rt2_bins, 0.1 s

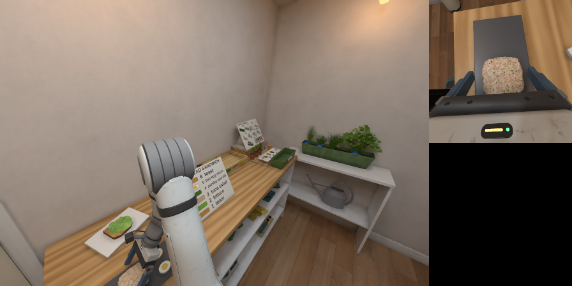R 425 45 961, 4 61 -79, 100 -7 0, 109. Base. Camera -14 81 1597, 63 -69 -35, -74 -67 0

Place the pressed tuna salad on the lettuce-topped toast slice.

0 128 128 123 128 128 128 8 128 128 128
